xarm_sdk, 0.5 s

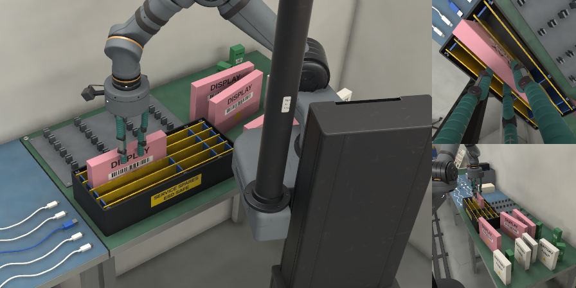R 284 407 140, 0 0 -100, 89 45 0, 38. Base. Camera -936 491 1187, 75 -18 -64, -19 -98 6
arm.set_servo_cartesian([284.2, 406.6, 139.7, -179.8, 0.1, 116.6])
arm.set_gripper_position(255)
base.move(0.0, 0.0, 0.0)

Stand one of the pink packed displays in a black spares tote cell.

arm.set_servo_cartesian([284.4, 406.3, 128.6, -180.0, -0.1, 116.6])
arm.set_gripper_position(189)
base.move(0.0, 0.1, 0.0)
